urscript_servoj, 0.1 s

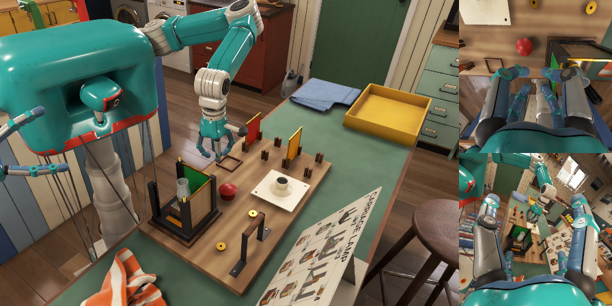R joints 35 44 5 103 128 -80 62, 417 -215 1273, -4 100 -7, 96 2 -26, 126, tips 0 -73 123, 72 0 123, 0 72 123, -72 0 123. L joints 102 51 -96 100 -74 76 35, 453 171 1078, -2 5 -100, 86 -51 -4, 30, tips 0 22 123, 22 0 123, 0 -21 123, -21 0 123. Torso joints 531. Camera 1014 -299 1628, -59 54 -60, 67 74 2
servoj([0.6105, 0.7762, 0.0872, 1.8014, 2.2377, -1.3956, 1.0864]) # right
rq_move(0) # right
set_thumb([0.000, -0.073, 0.123]) # right
set_index([0.072, 0.000, 0.123]) # right
set_middle([0.000, 0.072, 0.123]) # right
set_ring([-0.072, 0.000, 0.123]) # right
servoj([1.7776, 0.8822, -1.6761, 1.7495, -1.2888, 1.3281, 0.6051]) # left
rq_move(195) # left
set_thumb([0.000, 0.022, 0.123]) # left
set_index([0.022, 0.000, 0.123]) # left
set_middle([0.000, -0.021, 0.123]) # left
set_ring([-0.021, 0.000, 0.123]) # left
set_torso([0.531])

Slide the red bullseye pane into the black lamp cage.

servoj([1.7321, 1.0874, -1.6754, 1.9271, -1.3305, 1.2571, 0.5751]) # left
rq_move(194) # left
set_index([0.023, 0.000, 0.123]) # left
set_ring([-0.022, 0.000, 0.123]) # left
